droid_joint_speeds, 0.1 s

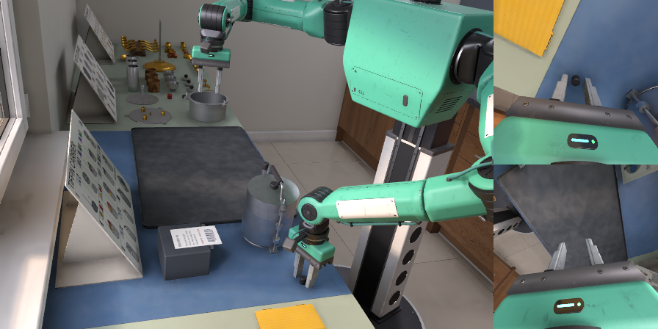R joints 74 81 -74 125 -92 91 -13, 436 -408 1077, 0 -1 -100, 83 -56 0, 40. L joints 70 33 -112 99 -115 62 -103, 488 143 776, 0 0 -100, 0 -100 0, 32. Torso joints 737. Base. Camera 1168 691 1504, -57 -68 -46, -80 60 10

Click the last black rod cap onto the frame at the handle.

[0.00, 0.00, 0.00, 0.00, 0.00, 0.00, 0.00, 0.64, 0.01, -0.01, 0.00, -0.01, 0.02, 0.01, -0.01, 1.00, 0.000, 0.000, 0.000, 0.00]
